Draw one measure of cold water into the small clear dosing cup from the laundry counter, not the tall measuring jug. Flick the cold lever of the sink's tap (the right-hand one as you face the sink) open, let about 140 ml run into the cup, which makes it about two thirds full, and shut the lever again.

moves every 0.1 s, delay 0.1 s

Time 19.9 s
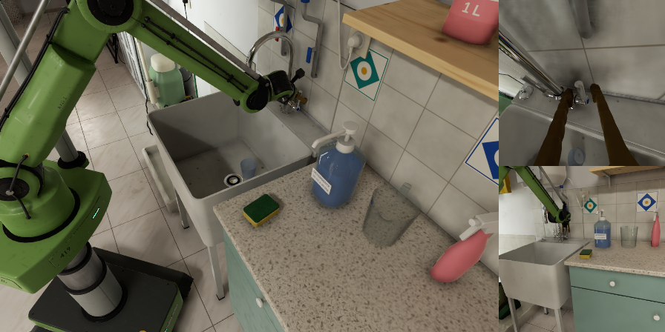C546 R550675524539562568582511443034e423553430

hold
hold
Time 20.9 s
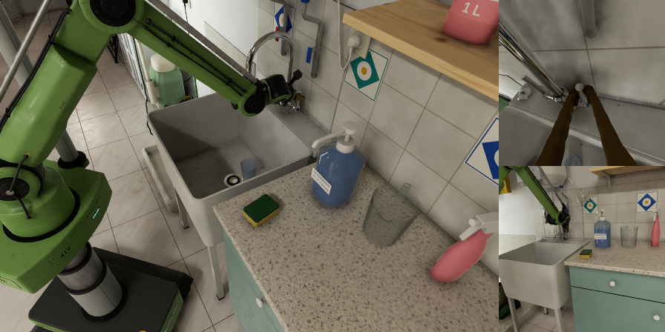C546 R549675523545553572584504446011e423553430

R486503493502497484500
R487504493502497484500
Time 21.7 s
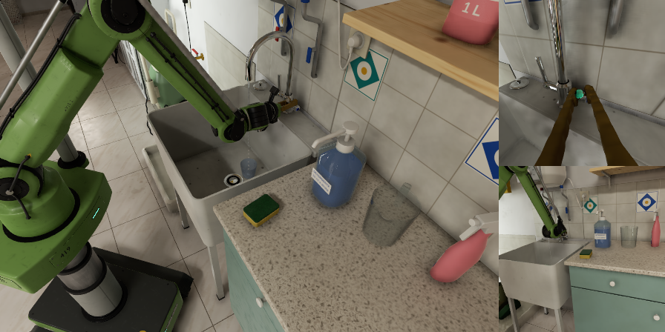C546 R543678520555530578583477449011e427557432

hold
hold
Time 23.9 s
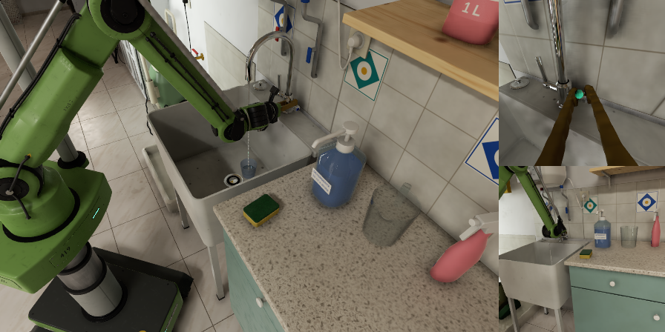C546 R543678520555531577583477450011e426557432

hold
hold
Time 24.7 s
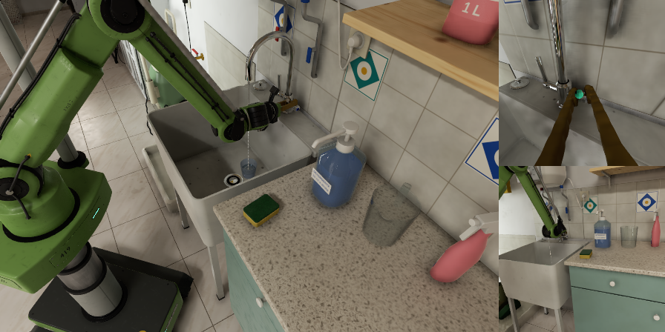C546 R543678520555531577583477450011e426557432

hold
hold
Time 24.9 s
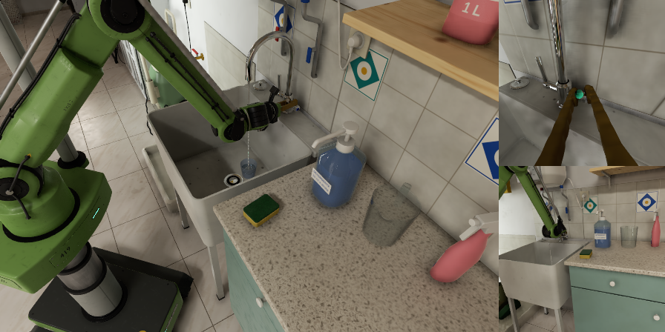C546 R543678520555531577583477450011e426557432

R498499498
R501498499499500506500
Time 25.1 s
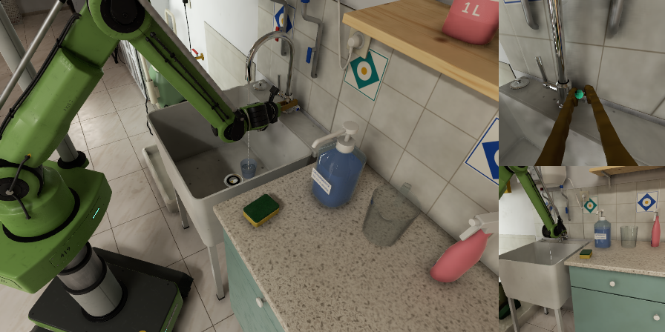C546 R543678520555531577583477450011e426557432

R504496501498501512500
R507494503497502516500
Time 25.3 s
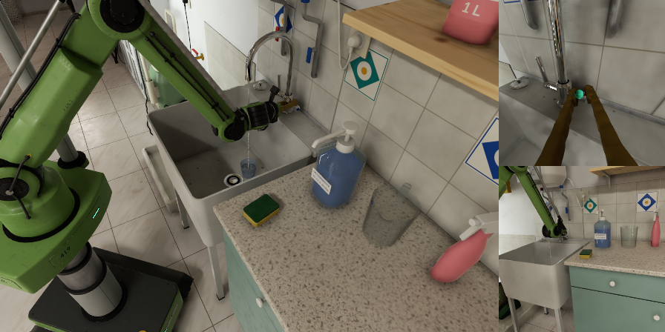C546 R544678520554535577584481450011e425555431

R509494505498503517500
R511494506498503517500
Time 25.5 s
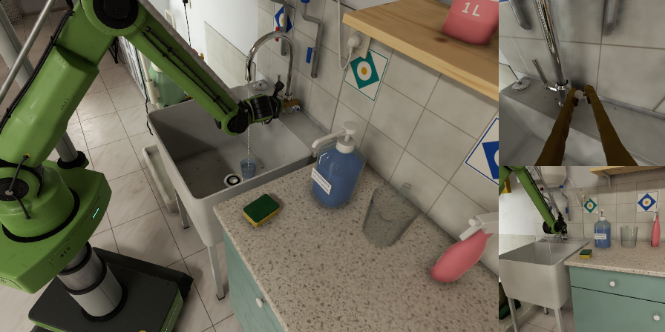C546 R545677521551544574585489448011e423553430

R512496507498503516500
R512497507497503516500
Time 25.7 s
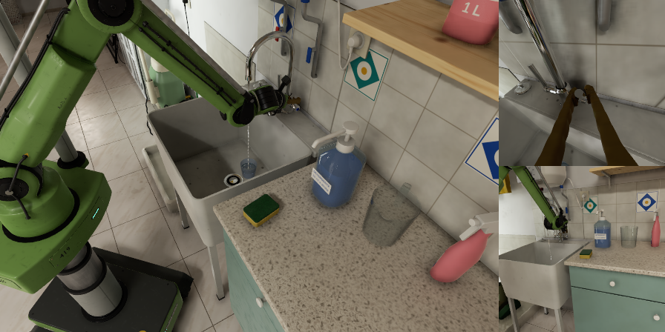C546 R547676522546552572585499447011e422552430

R512498507497503514500
R511499506499502509500
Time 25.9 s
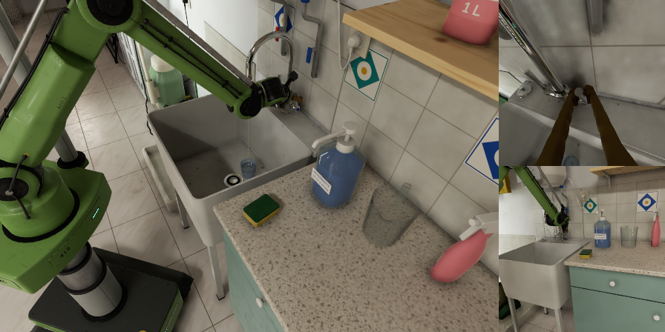C546 R549675523541559569583507445011e423553430

R509499505
R506499502
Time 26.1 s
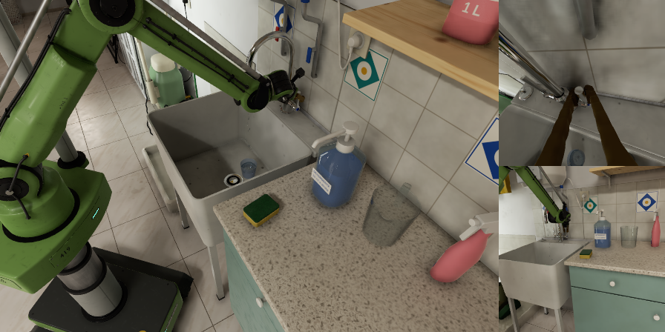C546 R551675525538562569582511444009e423553431

hold
hold
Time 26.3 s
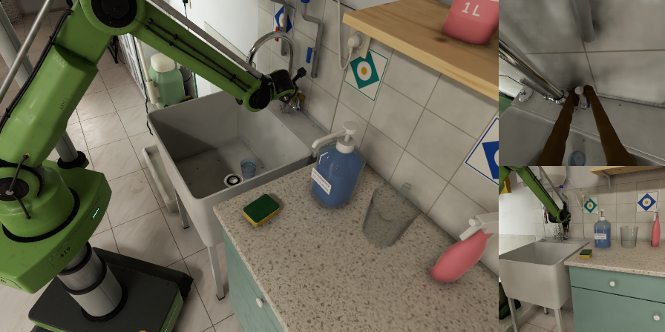C546 R551675525538562569582511444008e424554431

R504499501
R506499502
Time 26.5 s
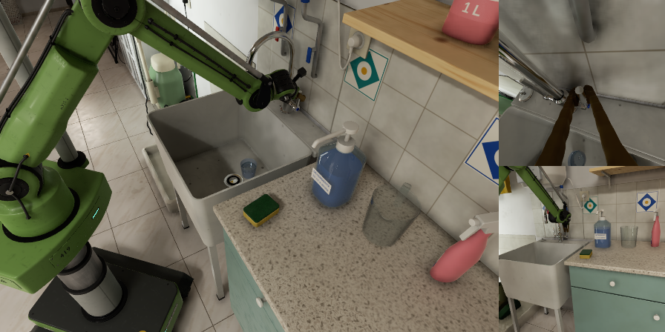C546 R551675525538562569582511444008e424554431

hold
hold
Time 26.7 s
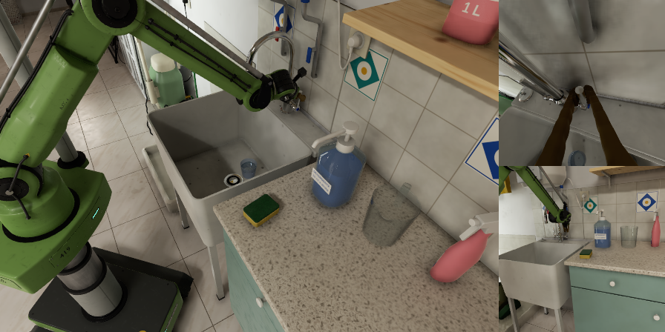C546 R551675525538562569582511444008e424554431

R505499501500501499528
R504499501
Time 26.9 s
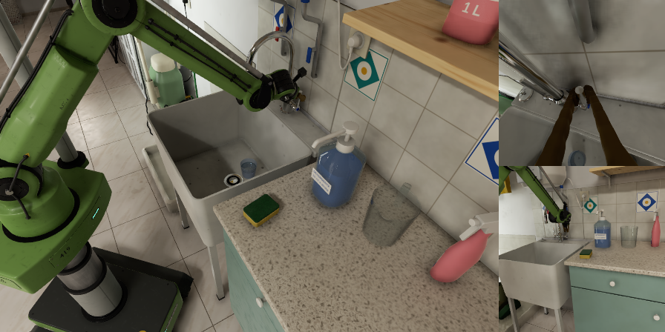C546 R551675525538562569582511444008e424554431

hold
hold
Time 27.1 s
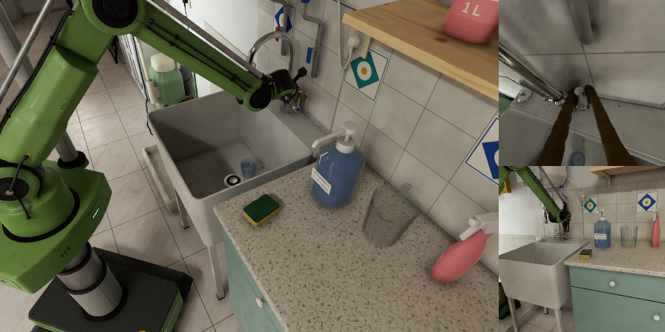C546 R553675525539561569582511443018e424554431

hold
R498499499
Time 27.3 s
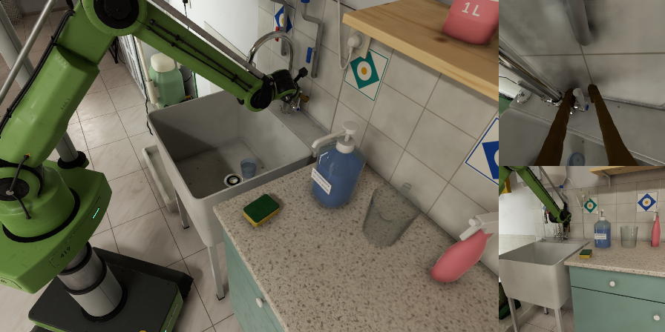C546 R553675525539561569582511443035e424554431

R496499497
R494498494
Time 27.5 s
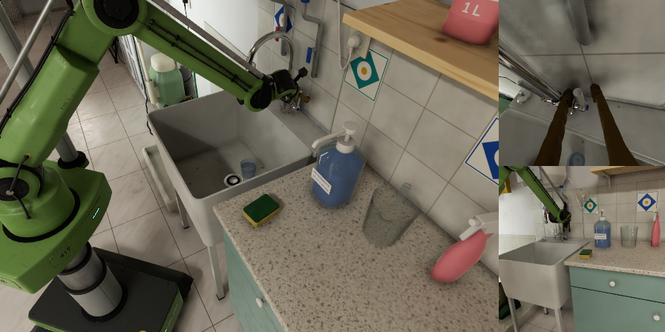C546 R552675525539561569582511443036e424554431

R490498488
R486497481500500500540
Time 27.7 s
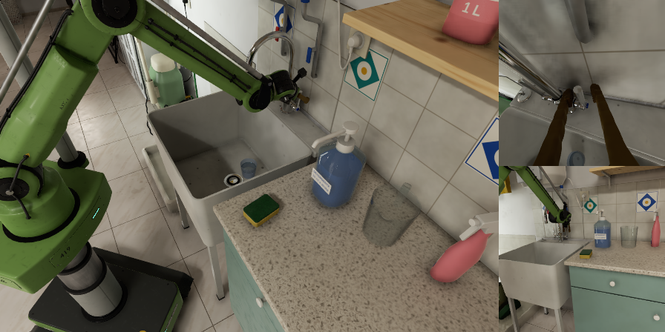C546 R551675523539561569582511443036e423552429

R481494474500500500540
R478492469500499500540
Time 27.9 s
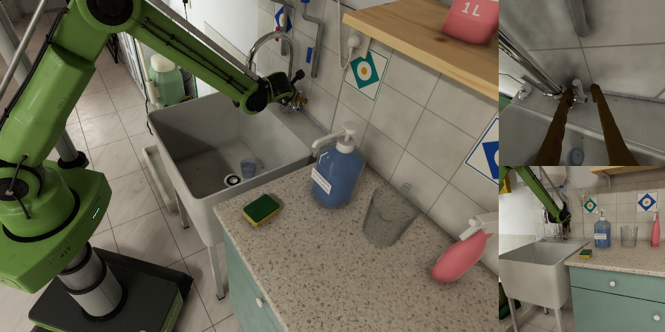C546 R548675518540561569582511443036e420549427

R476489464500499500540
R476487462500500500540
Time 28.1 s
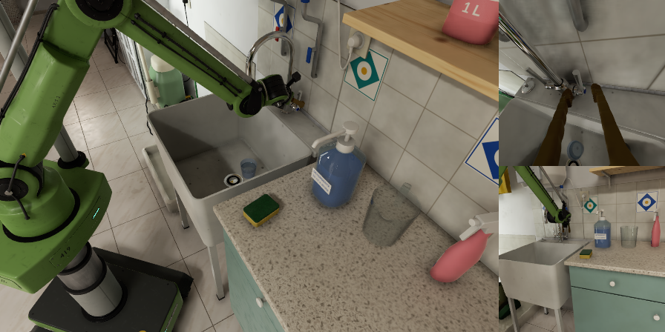C546 R543673511539561569582511444047e417545422

R477486464499500500540
R480487468499500500536
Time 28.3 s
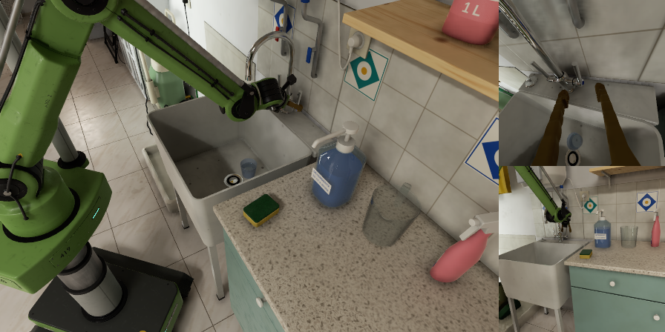C546 R538670503539561569582511444064e412541418

R486491478
R491494486
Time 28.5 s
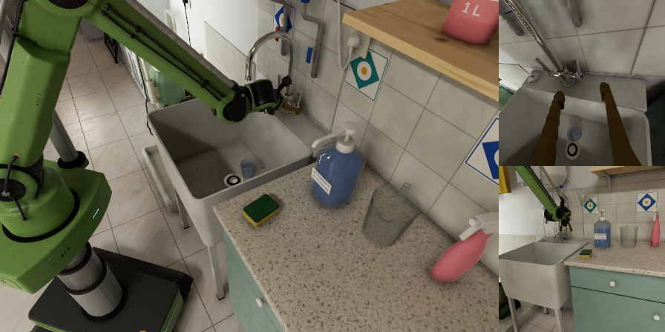C546 R535668496540561569582510444082e409538415

R495497494
hold
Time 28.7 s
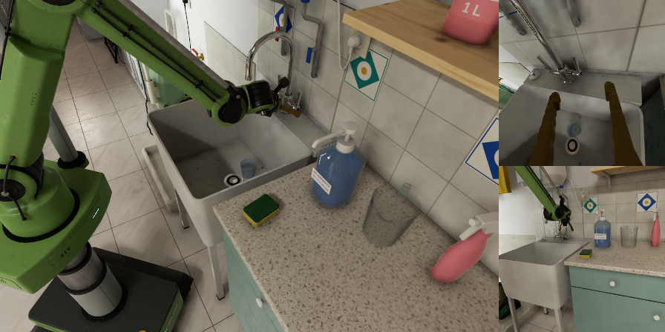C546 R533667494539561569582510444096e408537414

hold
hold
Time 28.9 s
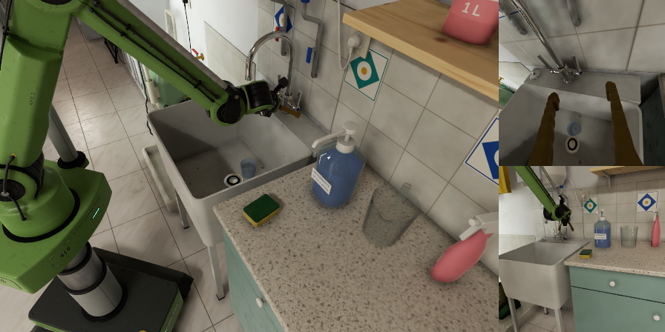C546 R533667494539561569582510444096e408537414

hold
hold
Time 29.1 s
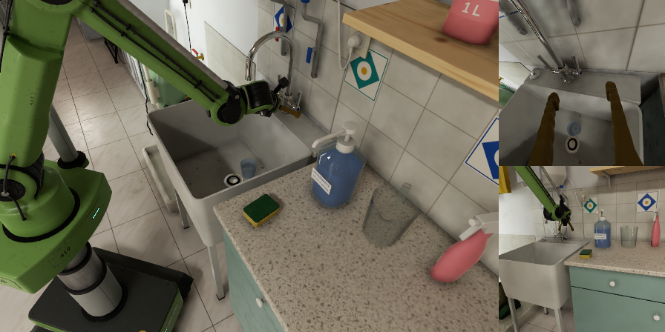C546 R533667494539561569582510444096e408537414

hold
hold
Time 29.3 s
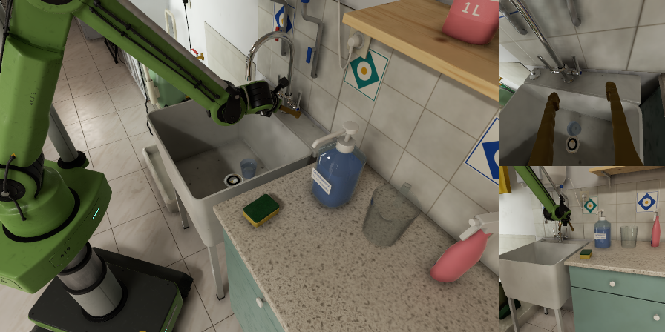C546 R533667494539561569582510444096e408537414

hold
hold
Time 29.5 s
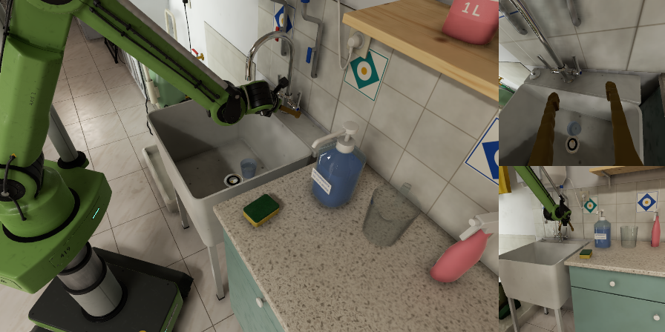C546 R533667494539561569582510444096e408537414

hold
hold
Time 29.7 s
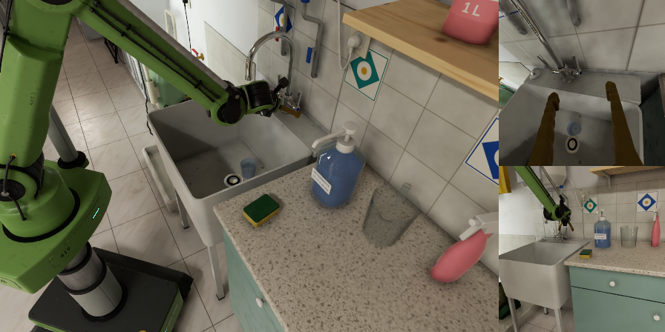C546 R533667494539561569582510444096e408537414

hold
hold
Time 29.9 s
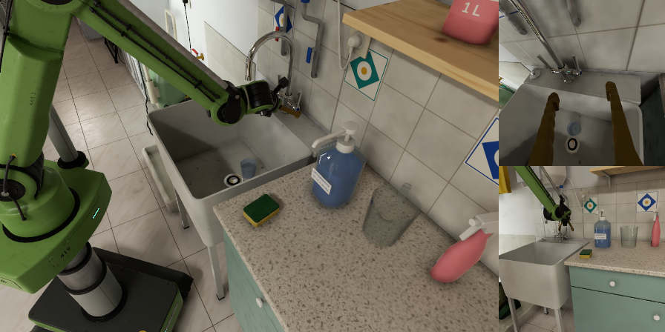C546 R533667494539561569582510444096e408537414

hold
hold
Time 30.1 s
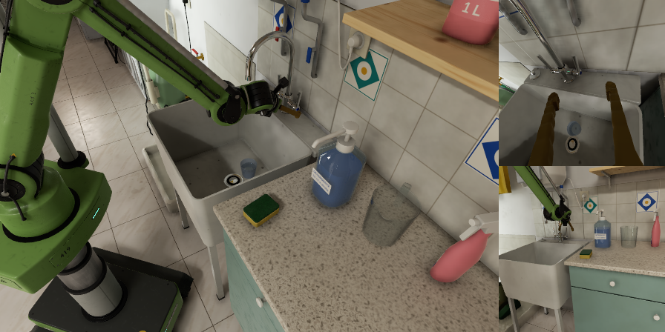C546 R533667494539561569582510444096e408537414

hold
hold
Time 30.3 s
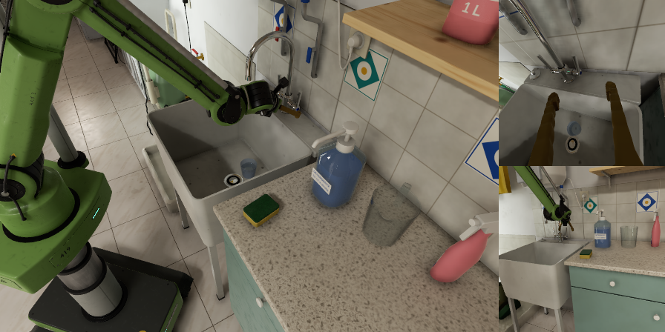C546 R533667494539561569582510444096e408537414

done
